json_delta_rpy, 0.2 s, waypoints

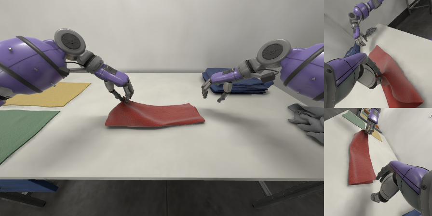R 606 -225 896, 8 4 -100, 48 87 7, 44, tips 15 18 125, 21 77 125, 4 77 125, -13 78 122. L 576 160 909, 10 -2 -99, 0 100 -2, 2, tips 16 -42 122, 21 -59 125, 4 -58 125, -13 -54 122. Base. Head 0 40. Camera 210 0 1167, 77 0 -64, 0 -100 0

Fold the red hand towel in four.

{"right": {"position": {"x": 12.9, "y": 20.0, "z": -8.0}, "rotation": {"roll": -0.5, "pitch": 0.0, "yaw": 7.0}, "grip": 0.45, "thumb": {"thumb_x": 0.0, "thumb_y": -1.0, "thumb_z": 0.0}, "index": {"index_x": 0.0, "index_y": -1.0, "index_z": 0.0}, "middle": {"middle_x": 0.0, "middle_y": -1.3, "middle_z": 0.0}, "ring": {"ring_x": 0.0, "ring_y": -1.4, "ring_z": 0.0}}, "left": {"position": {"x": 0.1, "y": 0.1, "z": -0.1}, "rotation": {"roll": -0.1, "pitch": 0.0, "yaw": 0.0}, "grip": 0.00, "thumb": {"thumb_x": 0.9, "thumb_y": -8.9, "thumb_z": -3.2}, "index": {"index_x": -0.3, "index_y": 7.5, "index_z": -2.1}, "middle": {"middle_x": 0.1, "middle_y": 2.6, "middle_z": -1.4}, "ring": {"ring_x": 0.0, "ring_y": 0.1, "ring_z": 0.0}}, "base": {"forward": -0.1, "left": 0.0, "turn_left": 0.0}}
